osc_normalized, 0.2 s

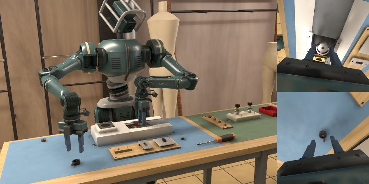R 558 -373 69, 1 1 -100, 62 78 1, 50. L 341 8 68, -1 -1 -100, 100 0 -1, 43. Base. Camera 1665 -469 556, -92 32 -23, 34 94 -3

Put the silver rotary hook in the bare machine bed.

[0.000, 0.000, 0.000, 0.000, 0.000, 0.000, 0.10, -0.003, 0.001, -0.102, 0.000, 0.000, 0.000, 0.38, 0.000, 0.000, 0.000]
